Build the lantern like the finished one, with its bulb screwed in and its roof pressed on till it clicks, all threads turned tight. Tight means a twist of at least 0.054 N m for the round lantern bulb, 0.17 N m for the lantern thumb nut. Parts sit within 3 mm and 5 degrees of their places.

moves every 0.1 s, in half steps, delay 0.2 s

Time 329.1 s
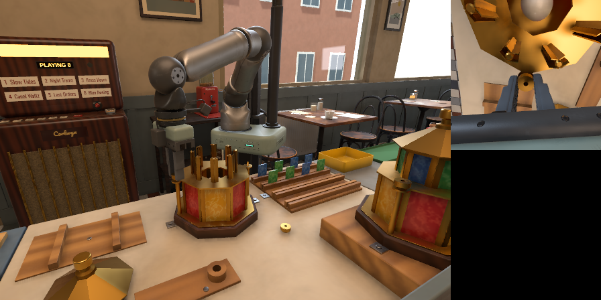C518 R467555381500600500555500417021e521475451

R500500500500610500500e516522491
R500500500500612500500
R500500500500612500500
R500500500500612500500e513526492
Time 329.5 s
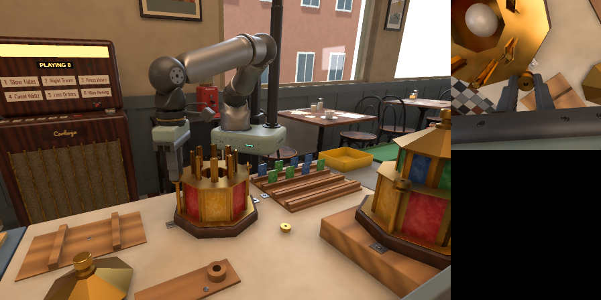C518 R467555381500600500474500403021e525480449

R500500500500604500500
R500500500500584500500
R500500500500558500500
R502500501500528500500
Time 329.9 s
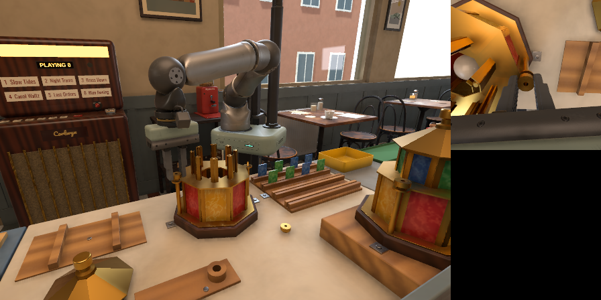C518 R467555381500600500412500452021e528485447

hold
hold
R500500500500500500510
hold
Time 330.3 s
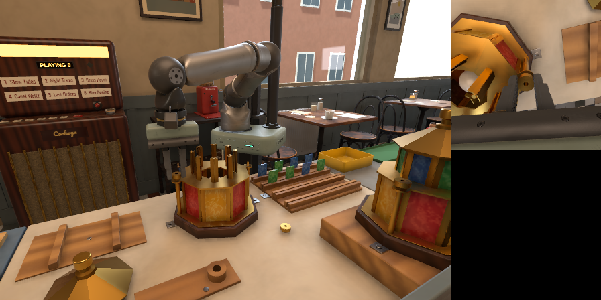C518 R467555381500600500405500469021e528486447

hold
hold
R500500500500490500500
R500500500500466500500e500500500
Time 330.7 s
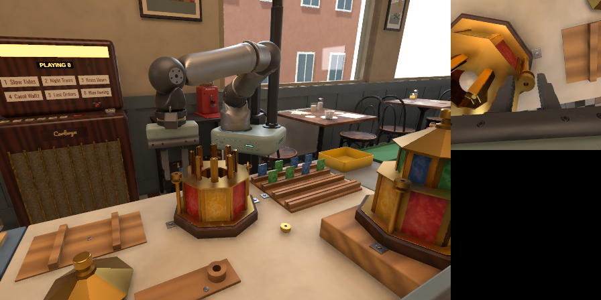C518 R467555381500600500405500469031e528486447

R500500500500438500500
R500502500500412500500
R500500500500396500500e490480505
R500498500500390500500
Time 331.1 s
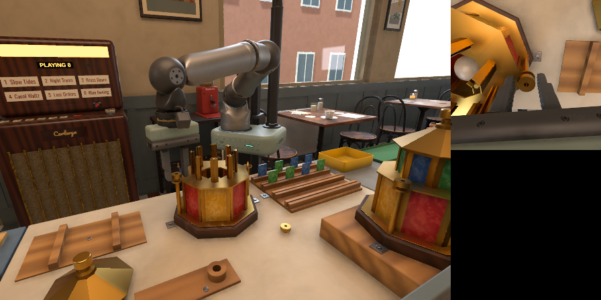C518 R467555381500600500421500439031e528485447

R500500500500388500500
R499500502500388500500e485480507
R500500500500388500500
R500500500500388500500
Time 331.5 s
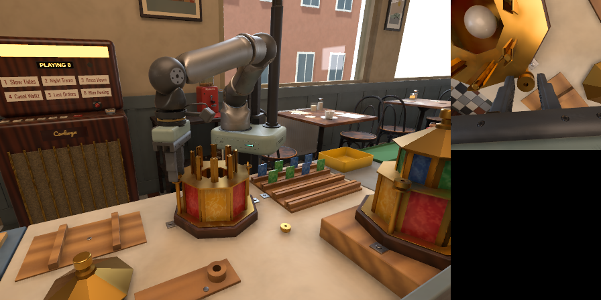C518 R467555381500600500493500400031e525480449

R498498499500390500500e483482507
R500500500500390500500
R500502500500388500500
R500498500500388500500e480480508
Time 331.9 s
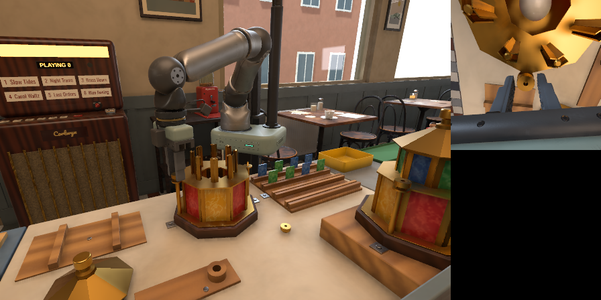C518 R467555381500600500570500429031e521475450

R500500500500388500500
R502500501500388500500
R497500501500390500500e478484509
R500500500500390500500
